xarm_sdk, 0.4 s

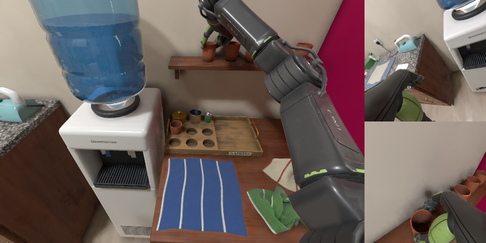R 666 -464 380, 54 3 -84, 6 -100 0, 46, tips 15 16 124, 23 77 125, 6 77 125, -10 40 63, -21 39 56. L 427 284 255, 0 0 -100, -100 0 0, 96, tips 15 12 123, 21 -106 124, 4 -106 125, -13 -107 122, -28 -104 102. Base. Head -28 38. Camera 99 -41 554, 69 -37 -62, -47 -88 0
right.set_servo_cartesian([665.5, -463.9, 380.3, -179.7, -32.5, 3.1])
right.set_gripper_position(411)
right.move_thumb(15.2, 15.6, 124.3)
right.move_index(23.5, 76.8, 125.2)
right.move_middle(6.4, 77.2, 125.0)
right.move_ring(-9.6, 40.2, 63.0)
right.move_little(-20.6, 38.9, 56.5)
left.set_servo_cartesian([426.9, 283.6, 255.2, 179.9, 0.0, -90.0])
left.set_gripper_position(850)
left.move_thumb(15.0, 12.0, 123.1)
left.move_index(21.1, -105.6, 124.2)
left.move_middle(4.0, -106.2, 125.3)
left.move_ring(-12.6, -106.9, 121.5)
left.move_little(-28.1, -104.4, 102.2)
base.move(0.0, 0.0, 0.0)
head.move(-28.0, 38.1)

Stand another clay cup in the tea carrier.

right.set_servo_cartesian([665.5, -464.3, 382.2, -179.7, -32.5, 3.1])
right.set_gripper_position(277)
right.move_thumb(16.3, 32.8, 121.4)
right.move_index(22.5, 66.8, 124.2)
right.move_middle(6.3, 68.3, 123.1)
right.move_ring(-9.5, 40.2, 57.9)
right.move_little(-20.5, 39.7, 52.5)
left.set_servo_cartesian([427.0, 283.7, 255.1, 179.8, 0.0, -90.0])
head.move(-28.0, 38.2)
